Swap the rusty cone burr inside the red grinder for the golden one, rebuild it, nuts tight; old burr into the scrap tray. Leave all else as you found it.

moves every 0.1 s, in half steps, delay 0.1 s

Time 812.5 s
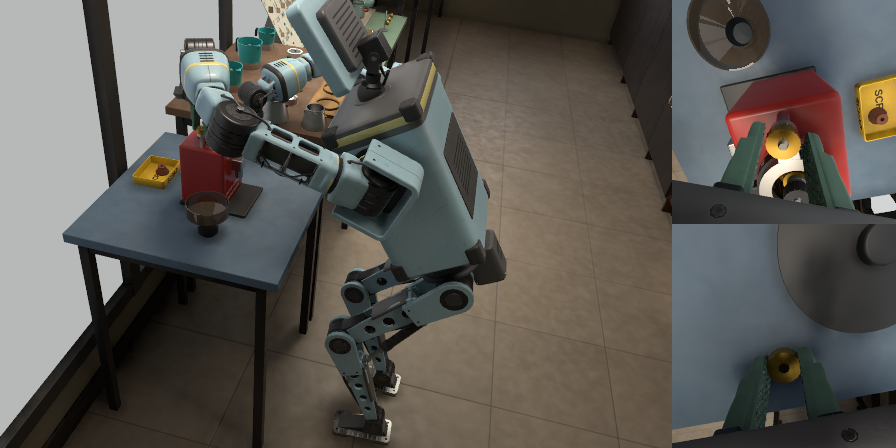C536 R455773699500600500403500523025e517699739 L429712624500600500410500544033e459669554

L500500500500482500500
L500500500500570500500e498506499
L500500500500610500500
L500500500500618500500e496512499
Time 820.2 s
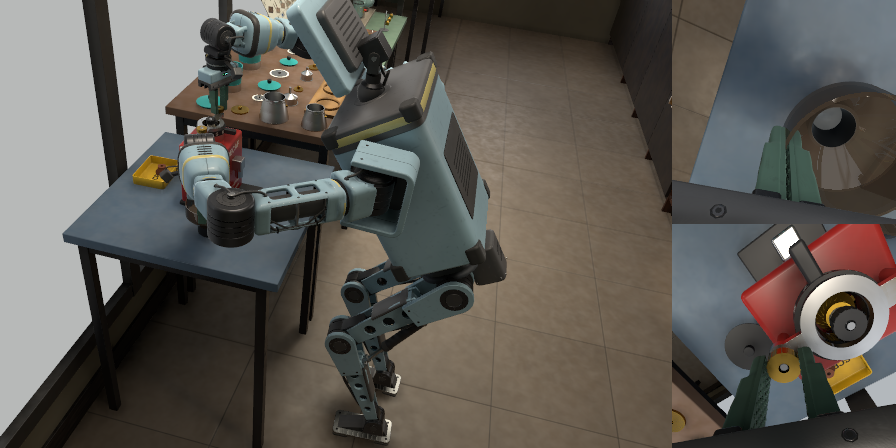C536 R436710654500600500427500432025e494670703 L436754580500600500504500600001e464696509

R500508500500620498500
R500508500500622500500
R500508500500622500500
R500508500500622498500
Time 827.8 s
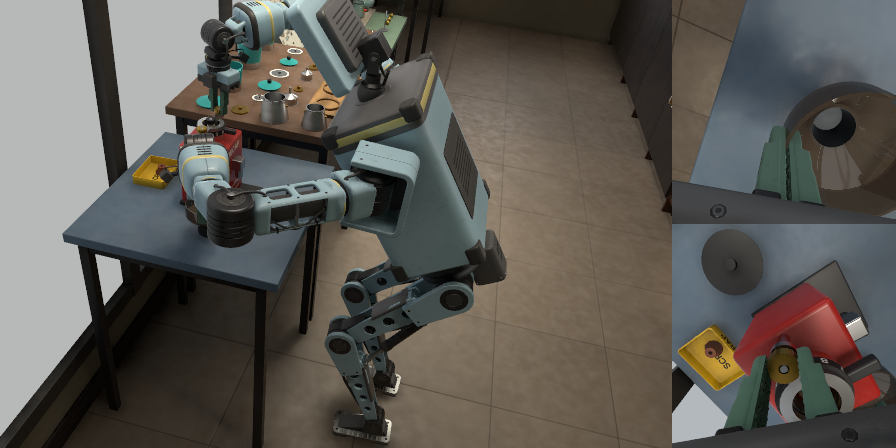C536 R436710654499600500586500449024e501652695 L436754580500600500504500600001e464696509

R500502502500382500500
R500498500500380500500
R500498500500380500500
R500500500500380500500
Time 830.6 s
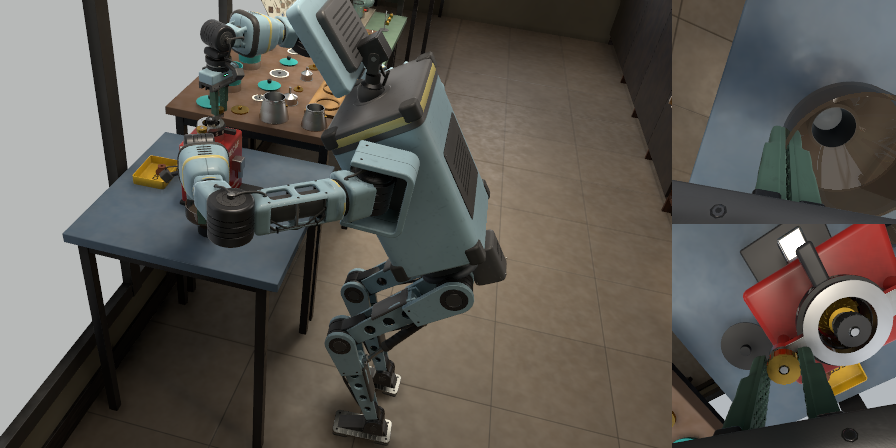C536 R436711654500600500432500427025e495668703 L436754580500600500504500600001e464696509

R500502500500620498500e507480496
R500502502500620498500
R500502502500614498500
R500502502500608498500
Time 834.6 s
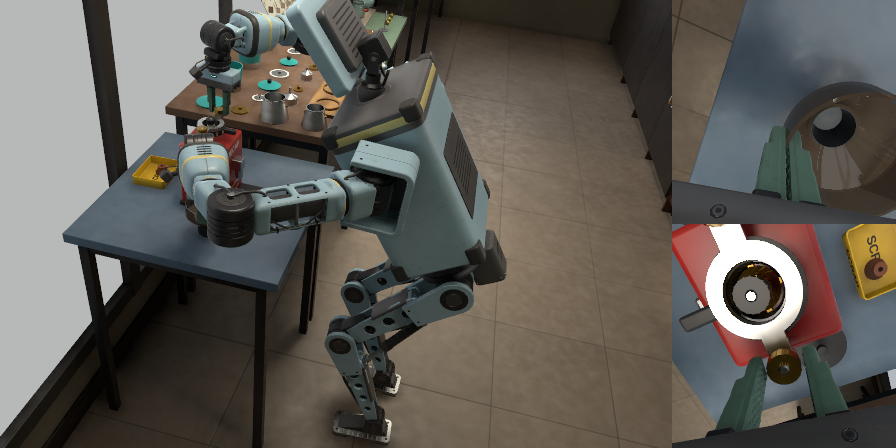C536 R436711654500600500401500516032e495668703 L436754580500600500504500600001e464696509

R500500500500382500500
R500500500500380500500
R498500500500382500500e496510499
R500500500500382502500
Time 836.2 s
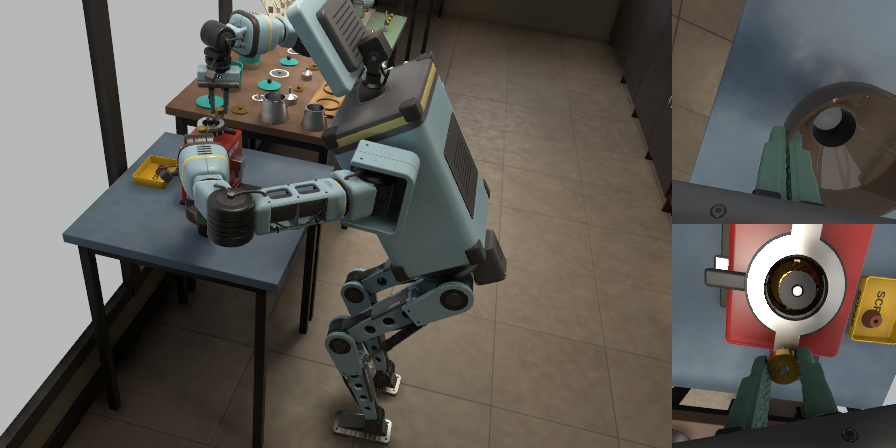C536 R436711654500600500400500508024e495668703 L436754580500600500504500600001e464696509

R500502500500620498500
R500502500500620498500
R500502500500618498500
R502502500500618498500e507482494
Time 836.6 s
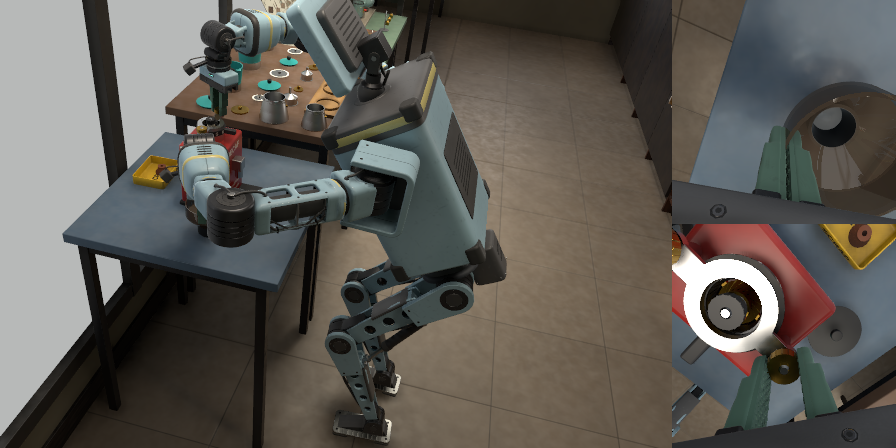C536 R436711654500600500444500583024e496664701 L436754580500600500504500600001e464696509

R502502500500618498500
R502502500500620498500
R502502500500620498500
R502502500500620498500e510476489
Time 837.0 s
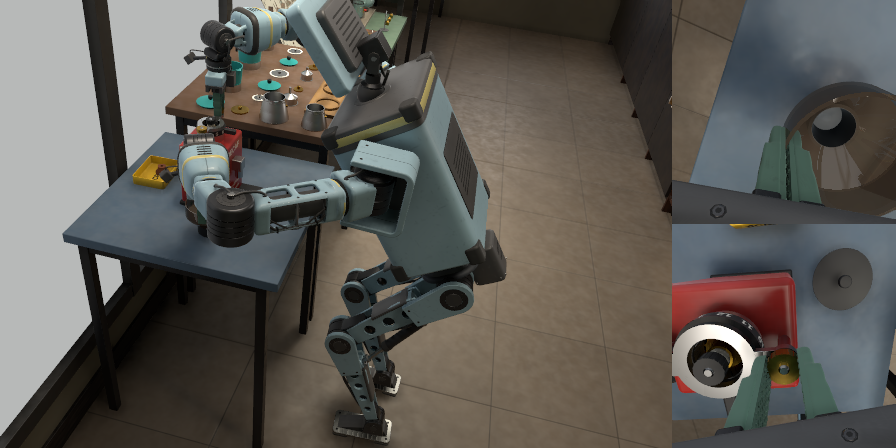C536 R436711654500600500530500595024e498660700 L436754580500600500504500600001e464696509

R502502500500618498500
R502504500500618498500
R502504500500620498500
R502504500500620498500
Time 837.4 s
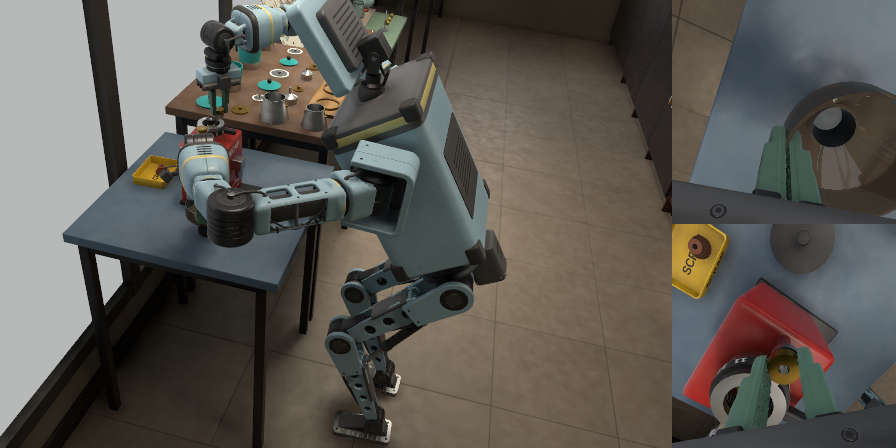C536 R436711654500600500593500536024e500655697 L436754580500600500504500600001e464696509

R502504500500618498500
R502504501500616498500e510474481
R502504501500584498500
R502504501501536498500
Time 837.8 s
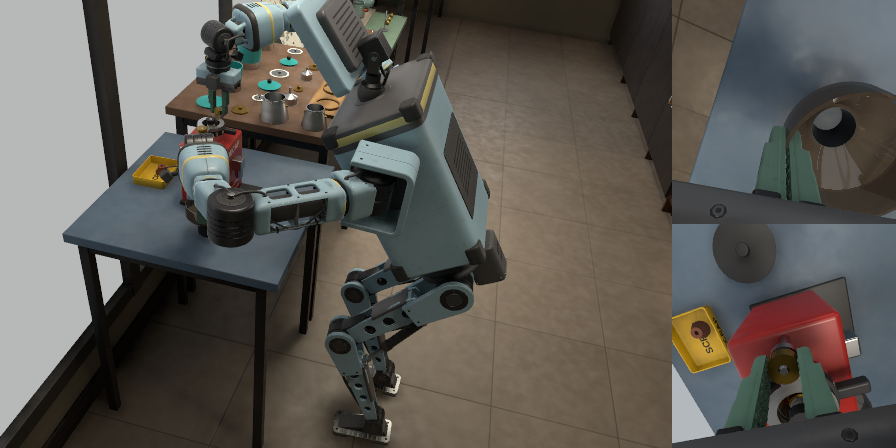C536 R436711654499600500588501453024e502650694 L436754580500600500504500600001e464696509

hold
R502504501500500498500
hold
R502504501500498498510
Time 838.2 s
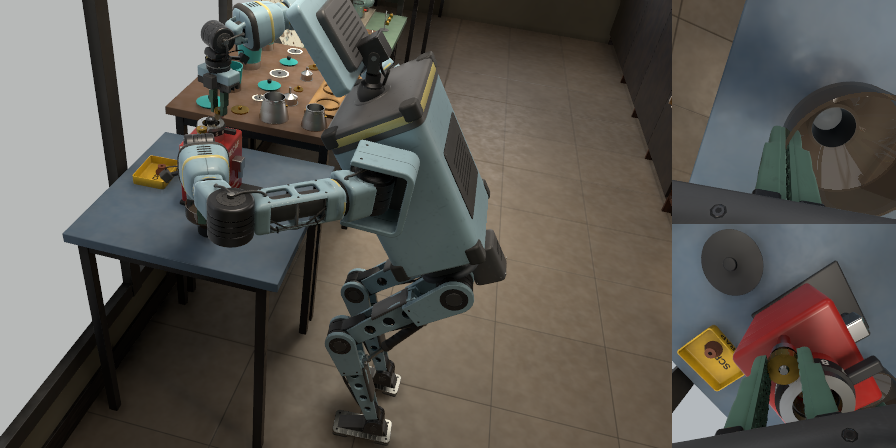C536 R436711654499600500584500446024e502650694 L436754580500600500504500600001e464696509

R502504500500462498509e492522516
R500500500500414500500
R498498500500388500500
R500498500500382500500
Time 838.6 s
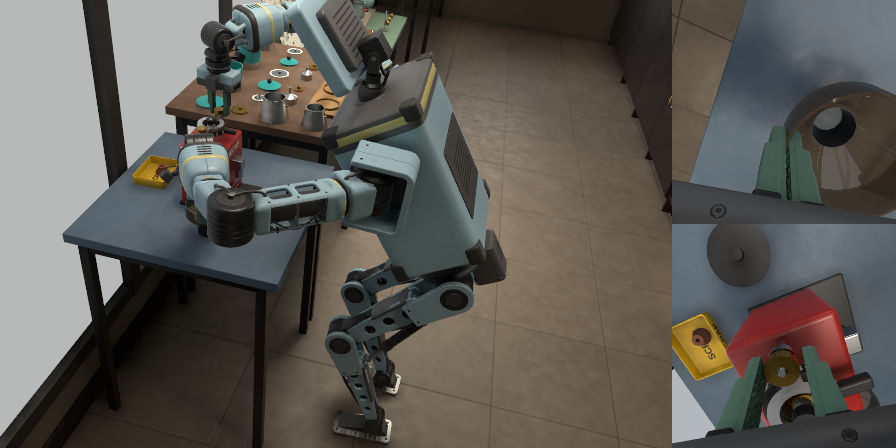C536 R436711654500600500599500484033e500655697 L436754580500600500504500600001e464696509

R500500500500382502500
R500500500500380502500
R500500500500380500500
R500500500500380500500
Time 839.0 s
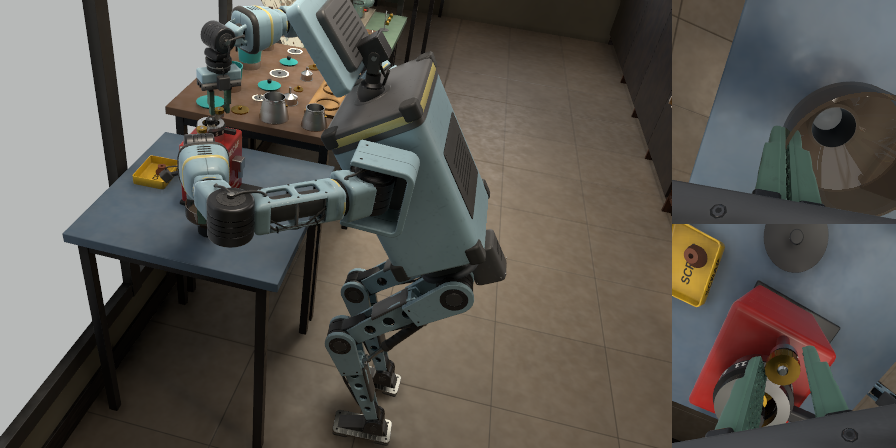C536 R436711654500600501574500567033e498660700 L436754580500600500504500600001e464696509

R498500500500382500500
R498500500500382500500
R500500500500382500500e497512505
R500500500498380500500
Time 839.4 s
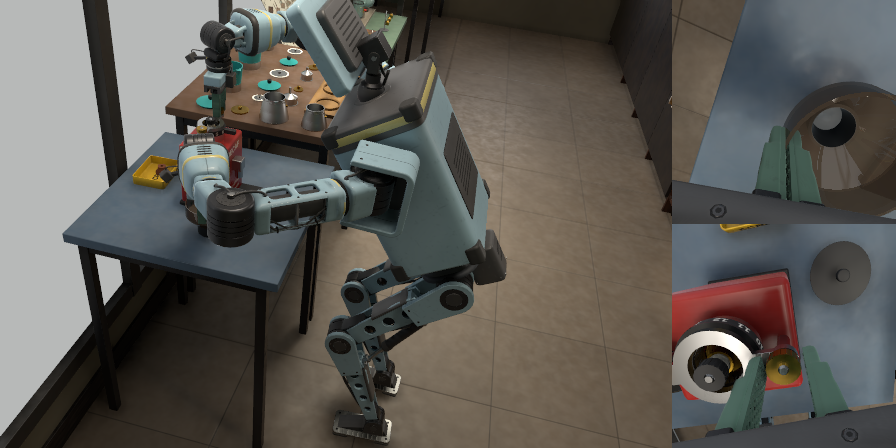C536 R436712654500600500494500600033e496665702 L436754580500600500504500600001e464696509

R500500500500384500500e499506502
R500500500500392502500
R500498498500392502500
R500500500500388500500
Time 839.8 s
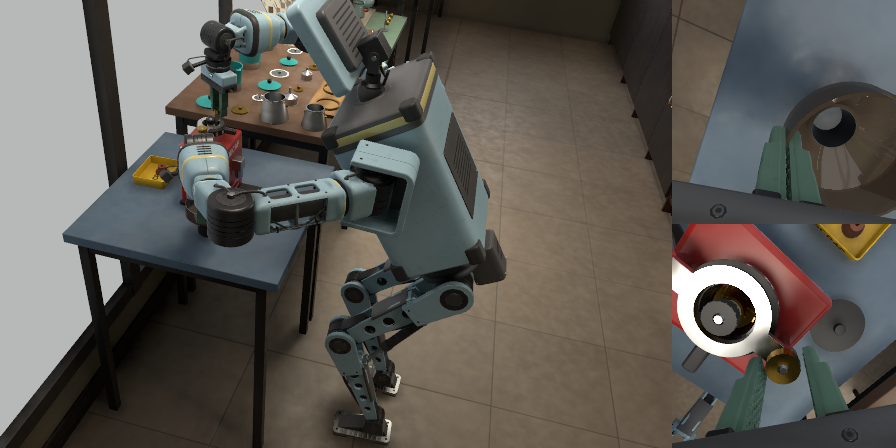C536 R436711654499600500421499562033e495667702 L436754580500600500504500600001e464696509

R500500500500382500500
R500500500500382500500e496510501
R500500500500382500500
R500500500500380502500
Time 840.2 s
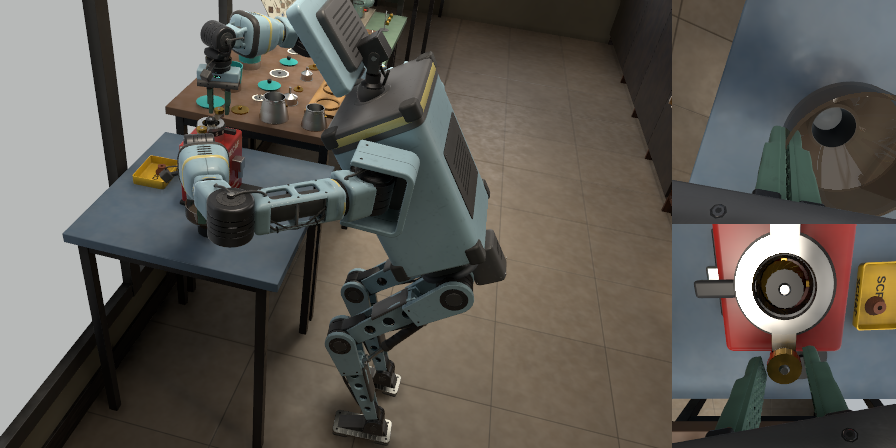C536 R436711654500600500402500479033e494670703 L436754580500600500504500600001e464696509

R500500500500380502500
R500500500500382500500
R500500500502380500500
R500502500502380501500e498504499
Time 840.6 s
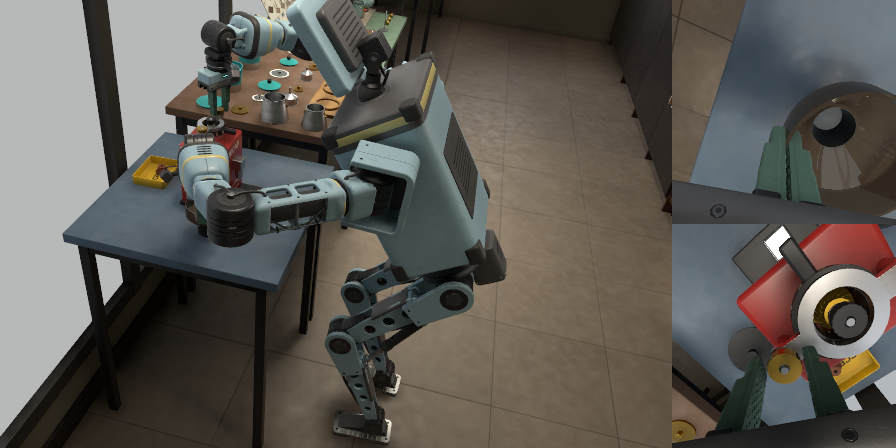C536 R436711654500600499456500410033e493674703 L436754580500600500504500600001e464696509

R500500500500424500467
R500498500500514500500
R500500500500584500500
R500500500500608498500
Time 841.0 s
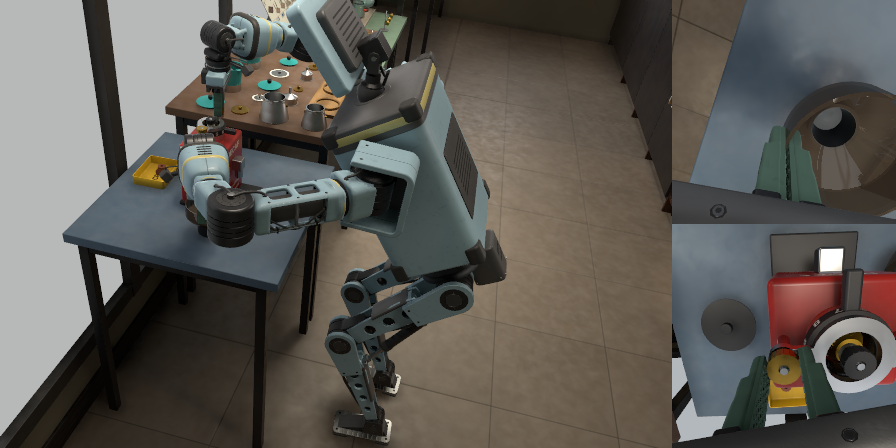C536 R436712654500600500479500402025e493673703 L436754580500600500504500600001e464696509

R500500500500610498500
R500500500500610500500
R500500500500610500500e506486501
R500500500500610500500
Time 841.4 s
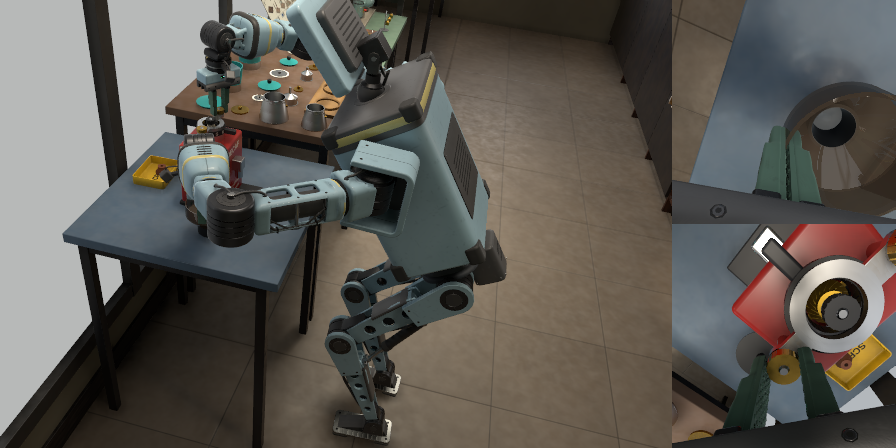C536 R436712654500600500414500449025e494671703 L436754580500600500504500600001e464696509

R500500500500610500500
R500502500500610500500e505482497
R500502500500610498500
R500502500500610498500
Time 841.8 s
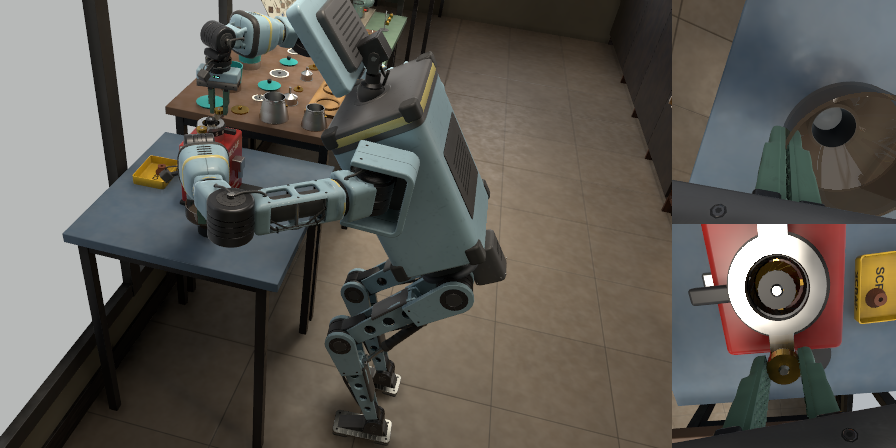C536 R436712654500600500404500529025e495667702 L436754580500600500504500600001e464696509

R500502502500612498500
R500502502500610500500
R502502500500610500500e507480494
R502502500500610498500
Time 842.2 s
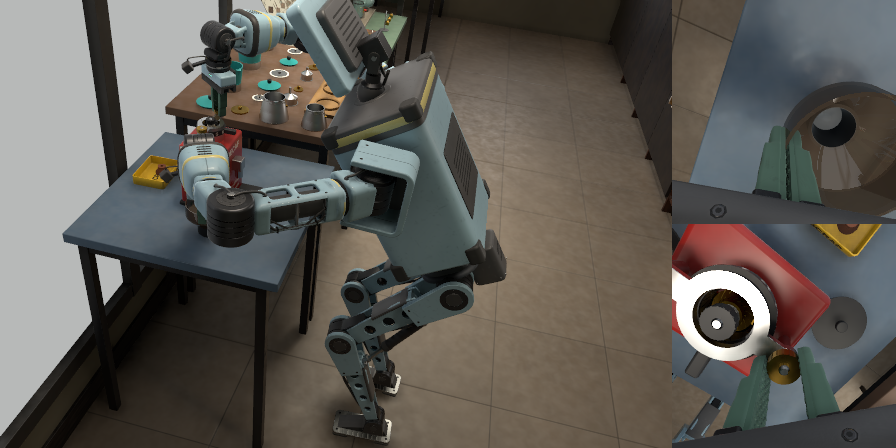C536 R436712654500600500457499590025e496664701 L436754580500600500504500600001e464696509

R502502500500610498500
R502502500500610500500
R502502500500610500500e509480494
R502504500500608498500
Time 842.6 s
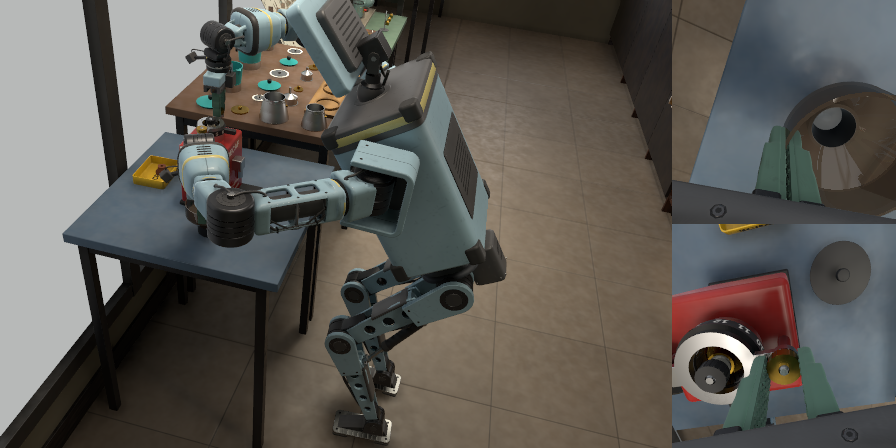C536 R436711654500600501538500593025e498660700 L436754580500600500504500600001e464696509

R502504500500588498500
R502504500500546500500
R502502500500514500500
hold
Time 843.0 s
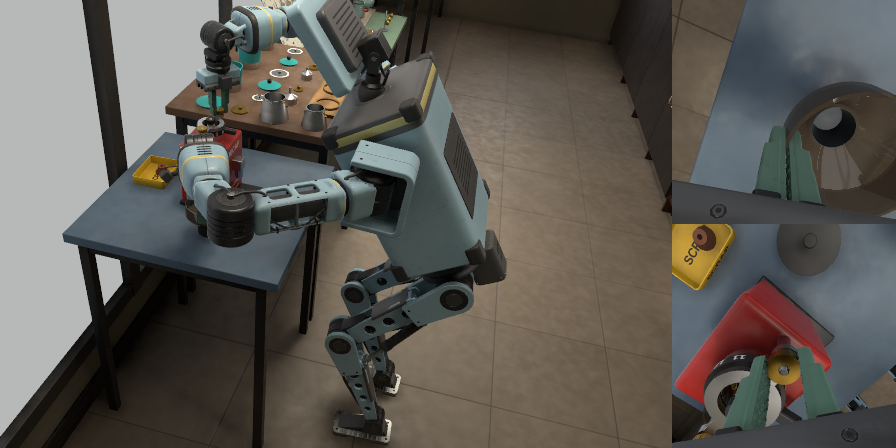C536 R436711654500600500578500563025e498658699 L436754580500600500504500600001e464696509

hold
R502504500500542500500
R502504500500582498500
R502504500500600498500e507480488
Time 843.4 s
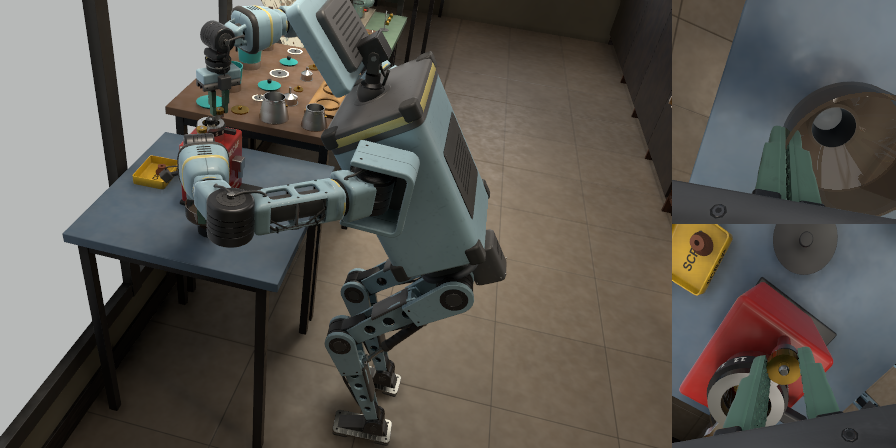C536 R436711654500600500589500545025e499657698 L436754580500600500504500600001e464696509

R500504502500596500500e503492497
R500502502500560500500
R502502501500522498500
hold
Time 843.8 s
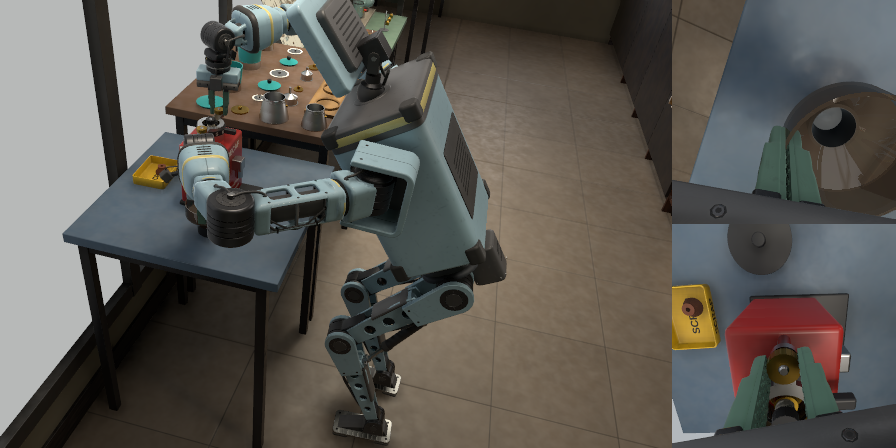C536 R436712654500600500600500493024e499656698 L436754580500600500504500600001e464696509

hold
R502502501500532500500
R502502501500564500500
R502502500500578498500
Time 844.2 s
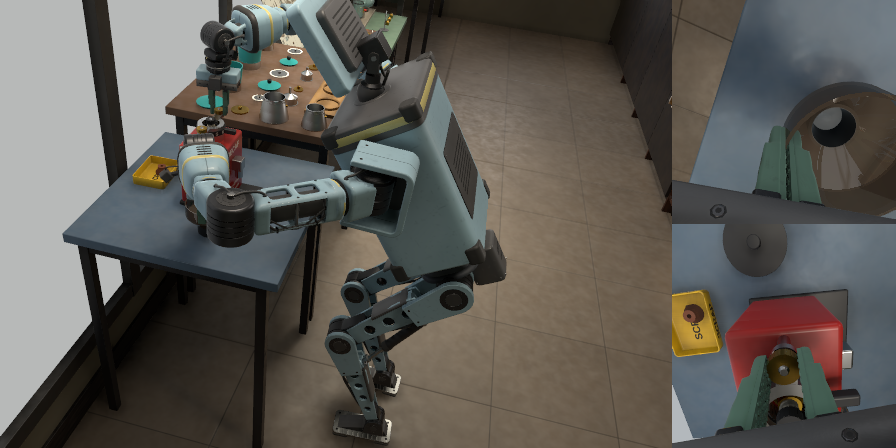C536 R436712654499600500597500477024e500655697 L436754580500600500504500600001e464696509

R502502500501576498500
R502502500500550498500
R502502500500520500500
hold
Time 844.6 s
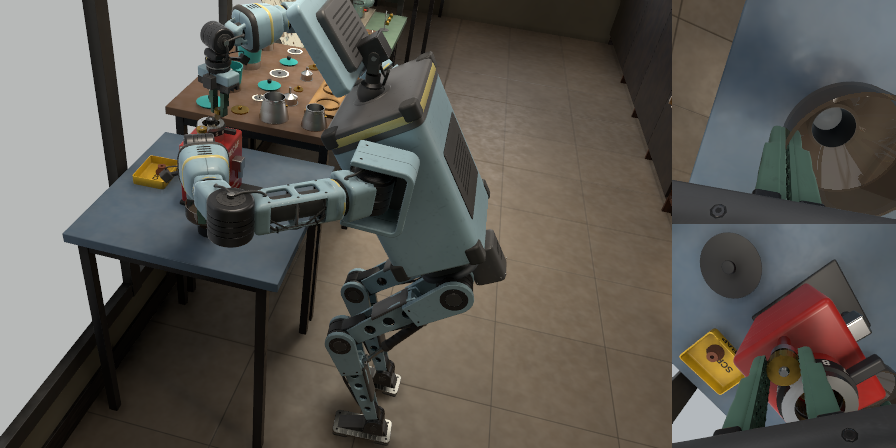C536 R436712654500600500580500440025e501653696 L436754580500600500504500600001e464696509

hold
R502502500500502498513 L500480500
R502498500 L500454500
R502478500 L498420500e501460504
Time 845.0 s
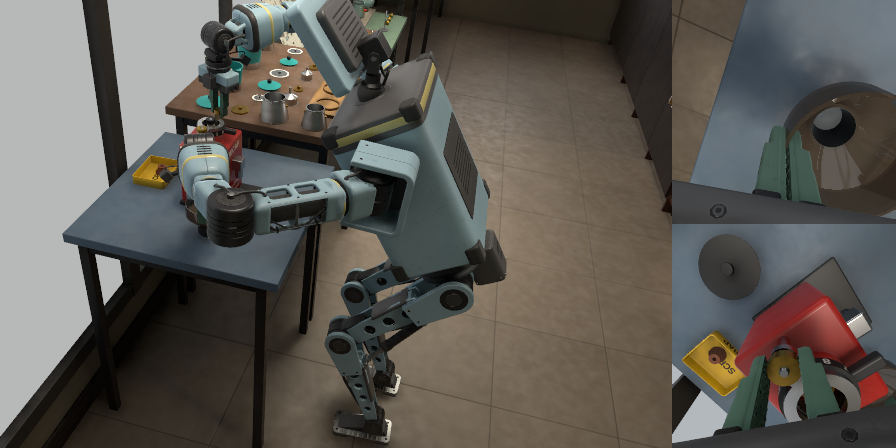C536 R436712654500600500579500439032e501653696 L436751580500600500504500600001e464694509

R499456504e503492495 L500396500e503448503
R495448532500496502500e512488507 L500378500e504446507
R493458565500492500500 L500376500500498500500e503450512
R489478599500488500500 L499372502e504446516
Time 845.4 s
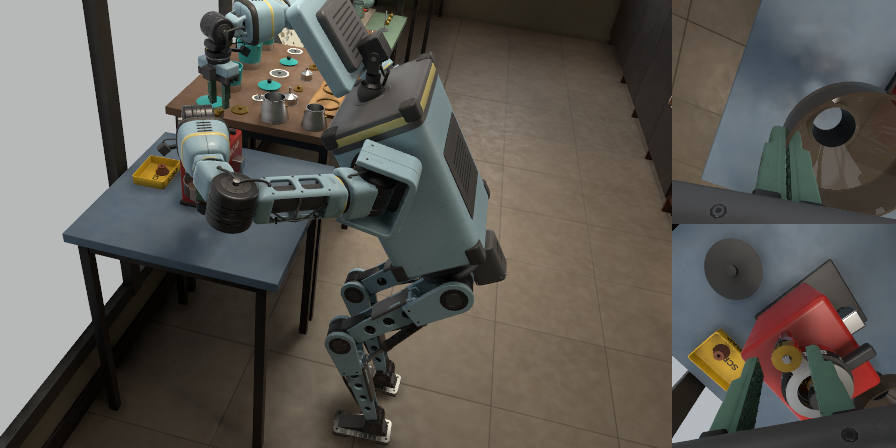C536 R436703659500600500580500441038e503651698 L436728580500600500504500600001e465683510

R487506618500484500500 L499374502e504440524
R489548610500480500500 L500374508e503442530
R491586584500480500500 L500378516e501442541
R495614548500478500500 L495396547e495444565
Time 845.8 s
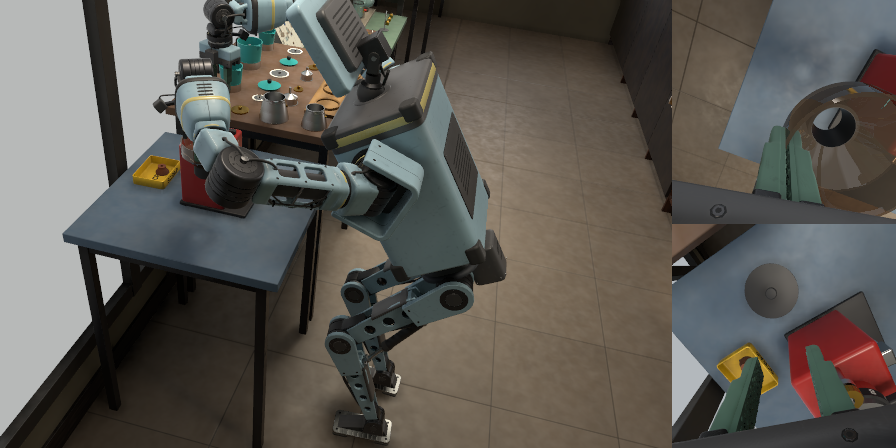C536 R433708682500600500587499451038e505657711 L436700581500600500504500600001e466670517

R498628517500478502500 L492418580e489446593
R500634502500480502500 L491452607e485462610
R502634500500480500500 L492482621e489474616
R501630498500482500500 L490498624
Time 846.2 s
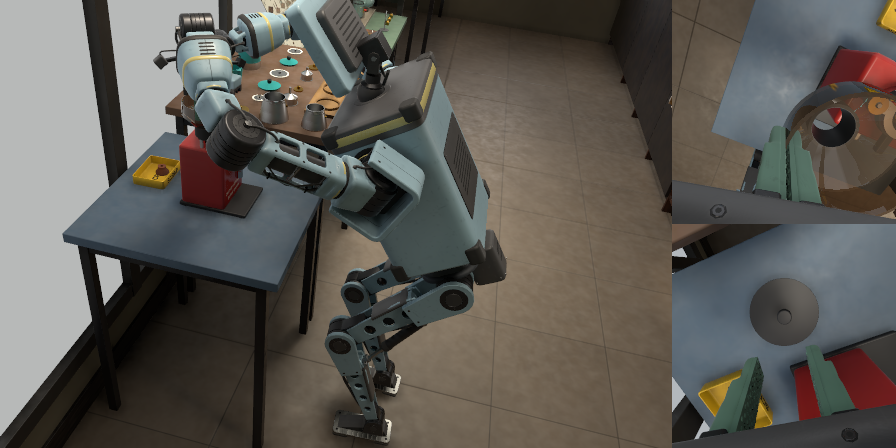C536 R433736686500600500594500466038e502669716 L434685600501600500504500600001e463661540

R501622498500484500500 L490500615500500502500
R501594498500488500500 L493502590
R500564500500494500500 L496502561
R500532500 L496502528
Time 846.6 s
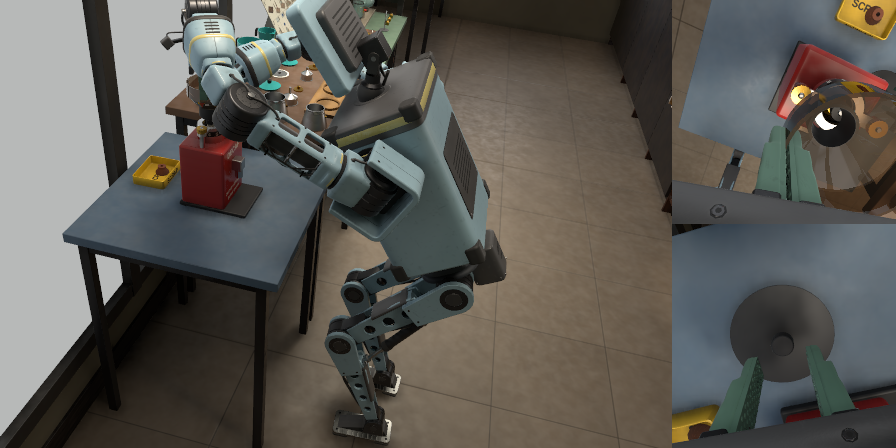C536 R433760686501600500597499476038e498680716 L432685622501600500504500600001e464660560

L497500507
hold
hold
R498510499499500502500 L500518502
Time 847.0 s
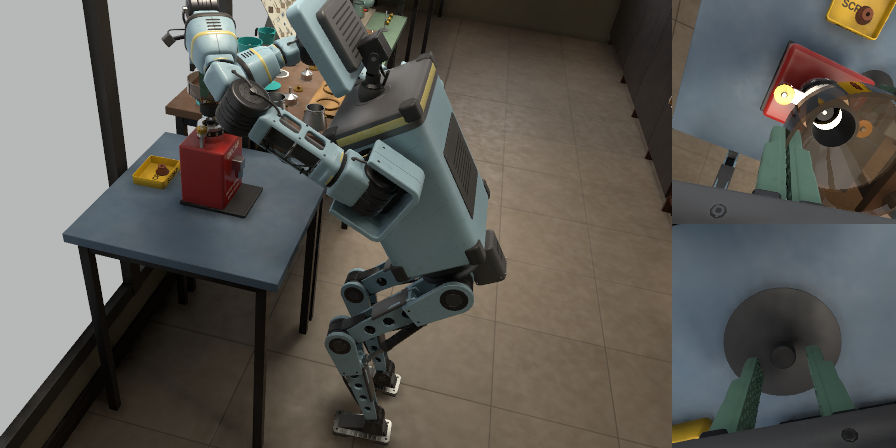C536 R433763686501600500597499476038e498681716 L432685624500600500504500600001e464660561

R495522497 L500534502e493510487
R498526499 L500538500
R500520498 L500532500
R500514500 L500526500
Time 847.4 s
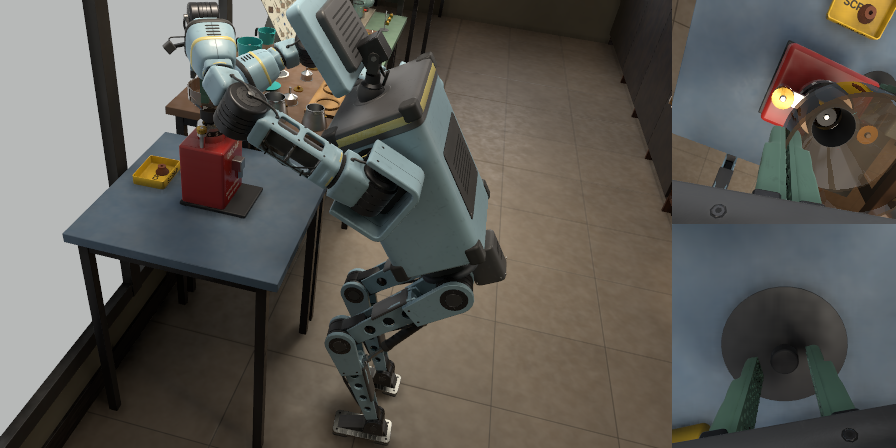C536 R432767686500600500597500476038e497683716 L432692624500600500504500600001e462663559

R500508500 L500518500
R500504500 L500510500
L500508500
hold
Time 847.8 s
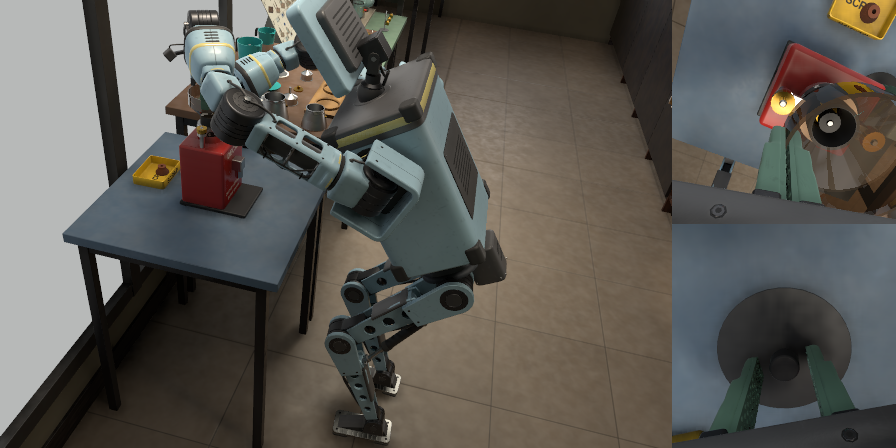C536 R433768685500600500597500476038e497684716 L432695624500600501504499600001e461665558

hold
R500500500500498500461
hold
R498500500500500500500
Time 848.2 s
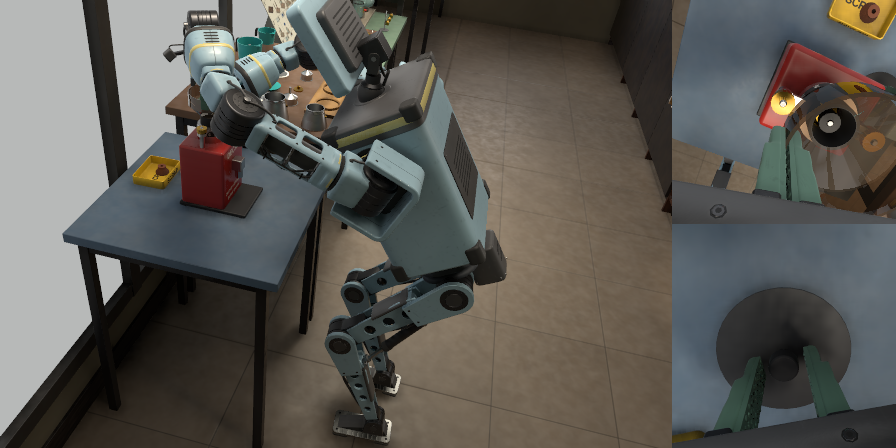C536 R433768685500600500597500477023e497684716 L432695624500600501504499600001e461665558

hold
hold
hold
R500476500 L500508502498500500527
R500448500 L500504502
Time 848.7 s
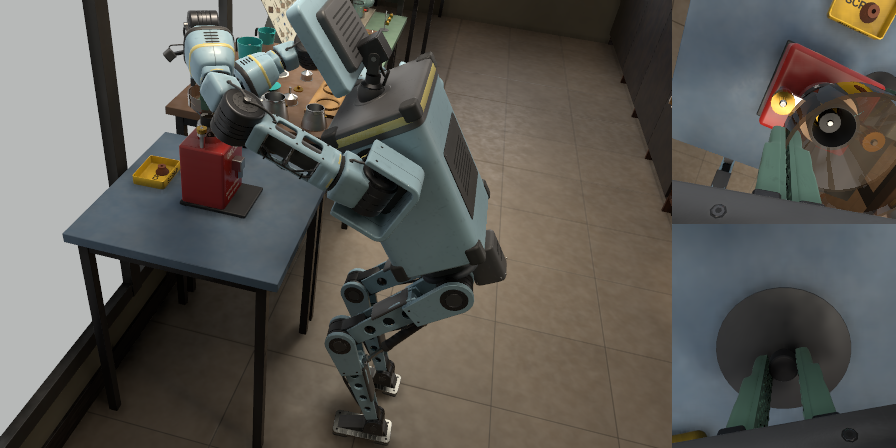C536 R433768685500600500597500477022e497683716 L432695624500600501504499600001e461665558

R499414502 L500486502
R500390502 L500458500
R500372500e520438497 L502444500
R500370500e520436491 L504446491500500500540
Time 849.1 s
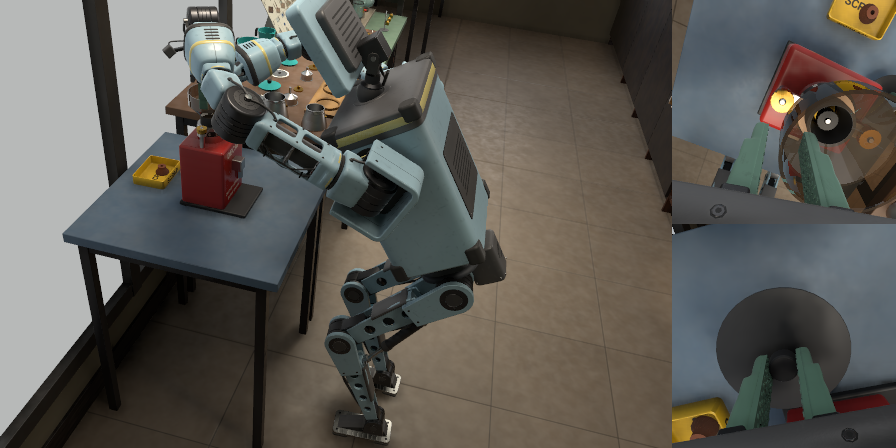C536 R432748686499600500597500477022e501672717 L432689625500600500504500600028e463661560

R498380500 L513474450500500500540
R498392500 L523502406500500500528e493502393
R498392499502500500500 L527518380e495512368
R500378498 L532524375e503520368
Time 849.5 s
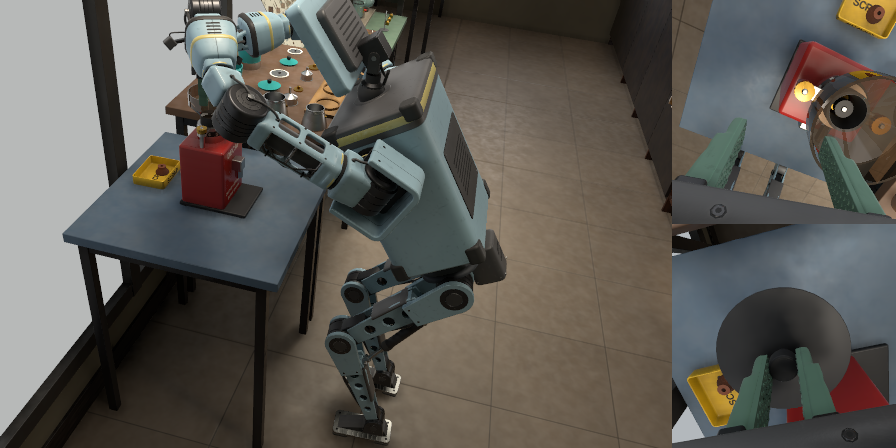C536 R432722686500600499597500477022e504662714 L436685611500600500504500600070e463661542

R500370500 L534528377e513528372
R499368496 L533528381e522532378
R498378476 L528524395e527528397
R498398439 L522520421
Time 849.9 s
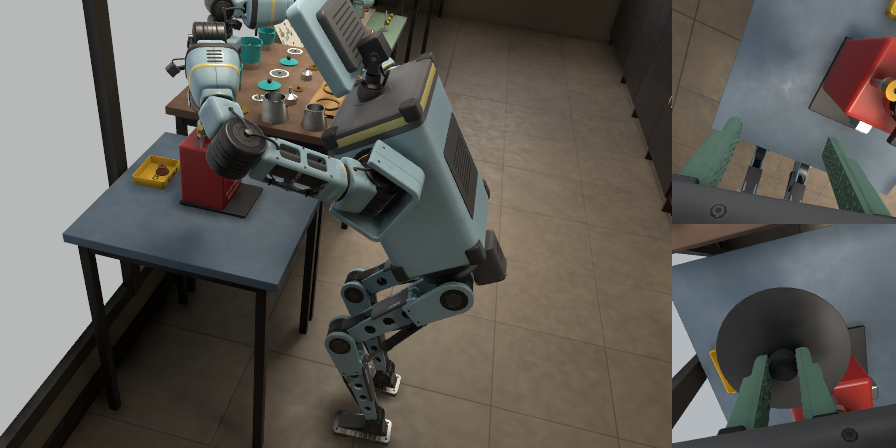C536 R433693685499600499597501477022e505652705 L443691585499600500504500600070e467667516

R498428406 L515514451
R499462383 L505506478
R500490372
R500500370
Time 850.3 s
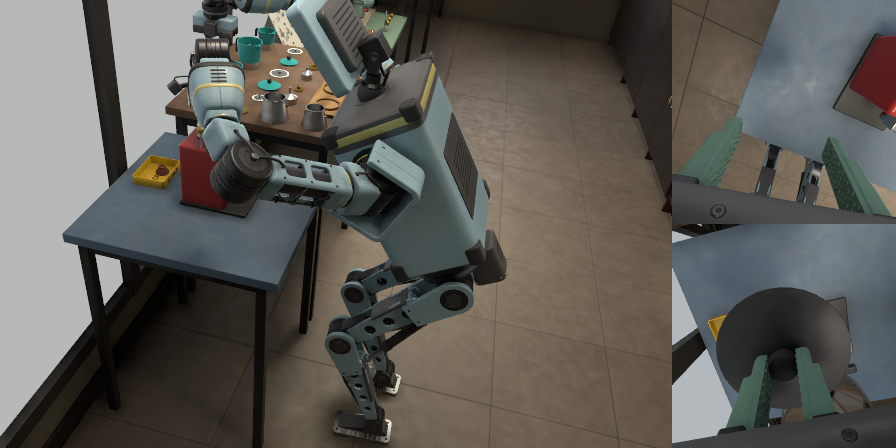C536 R432680663499600500597501477022e501649687 L445693576499600500504500600070e469669510

R502502387
R500502416
R500500449
R501500479
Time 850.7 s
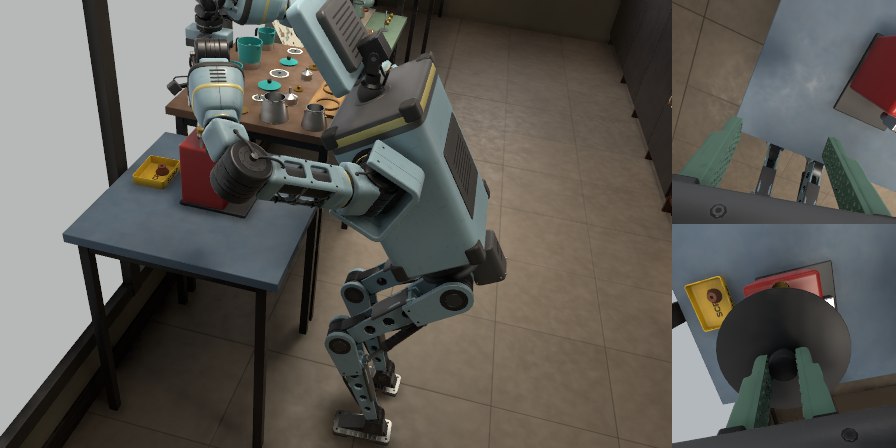C536 R433680641499600500597501477022e498650673 L445693576500600500504500600070e469669510

R501500496
hold
hold
R500512500
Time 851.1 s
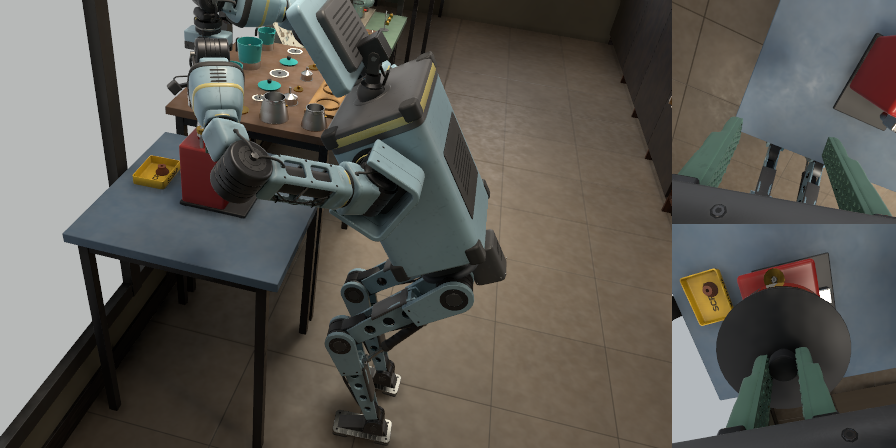C536 R433680639499600500597501477022e498650673 L445693576500600500504500600070e469669511

R500524502
R500526502
R500520502
R500514500
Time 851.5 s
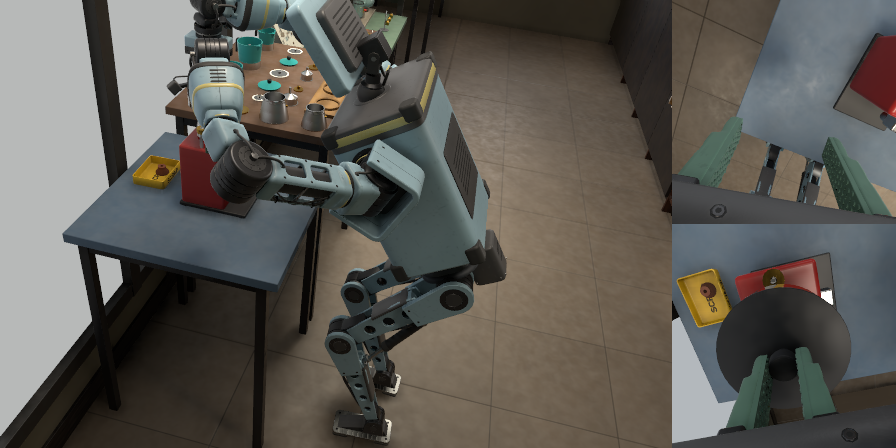C536 R433685639499600500597501477022e498651676 L445693576500600500504500600070e469669510

R500510500
hold
hold
R500496500
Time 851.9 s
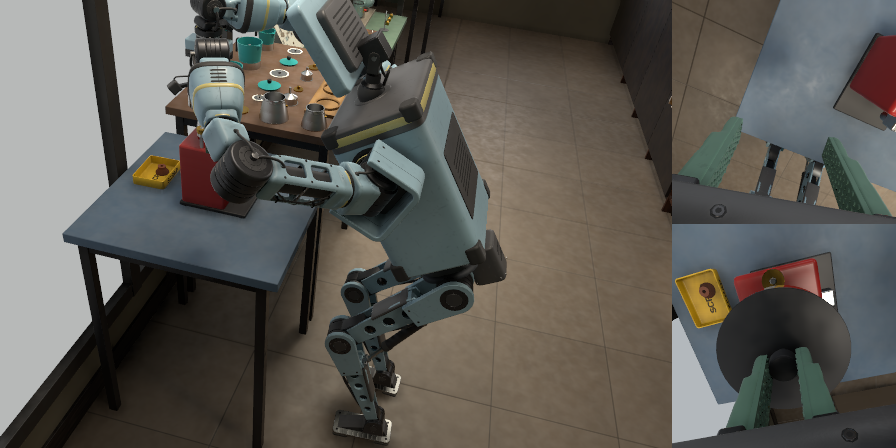C536 R433686639499600500597501477022e498651676 L445693576500600500504500600070e469669510

R500484500
R500472500
R500472498
R500484498
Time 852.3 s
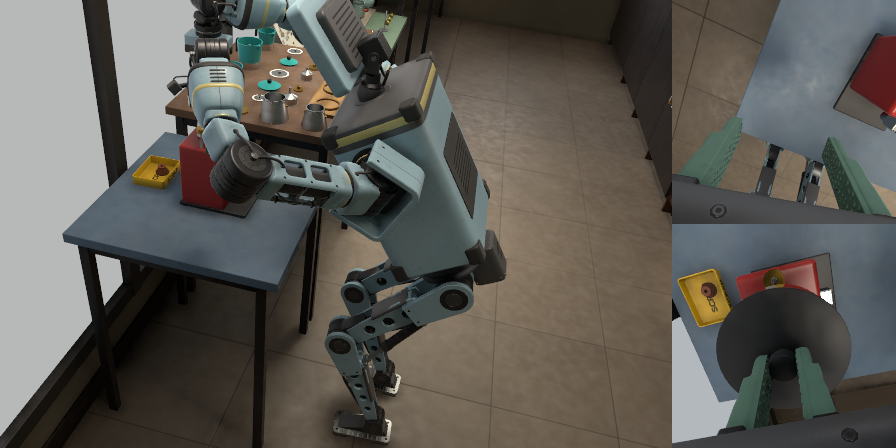C536 R433681639499600500597501477022e498650673 L445693576500600500504500600070e469669510

hold
hold
R500510502501502498500
R502520501
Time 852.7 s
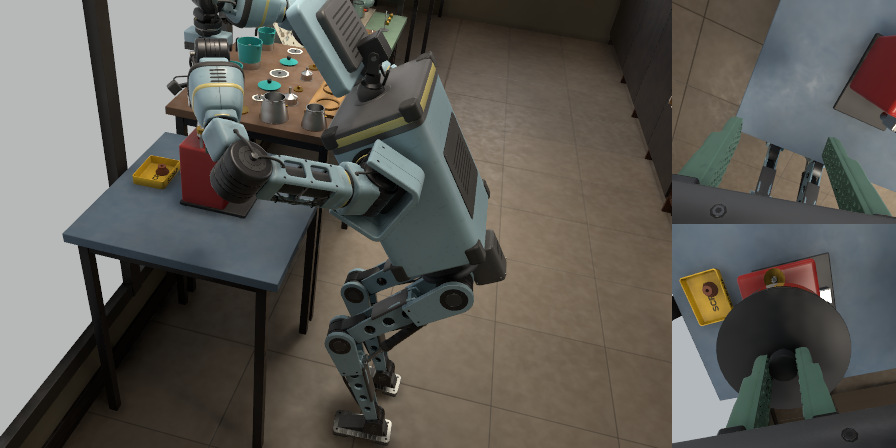C536 R433681639500600500597500476022e498651673 L445693576500600500504500600070e469669511

R502524500
R500520502
R500516502
R500510500
